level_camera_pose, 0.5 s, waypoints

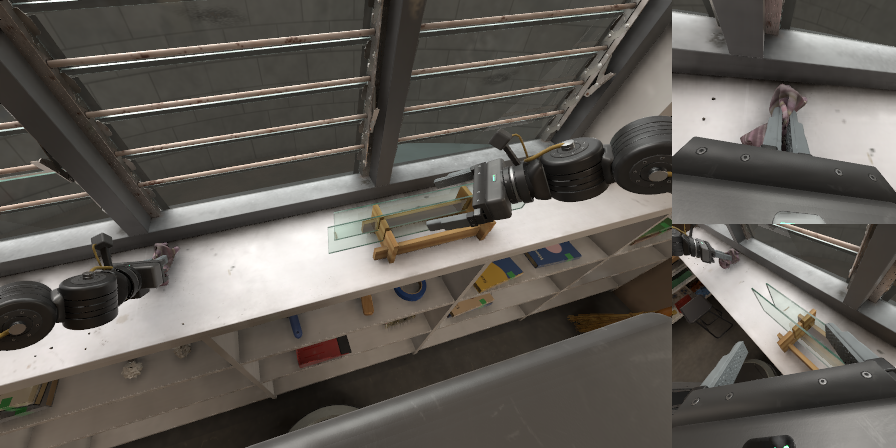R 202 405 382, -74 62 26, 33 0 94, 110. L -421 574 352, -8 65 76, 100 0 10, 8. Base. Camera 614, 0 78 63, 100 0 0
R550601345426562526533500594110 L395643338492565576600500510008 B500500500

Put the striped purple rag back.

R551601345426562526533500594110 L395646338492565576600500510054
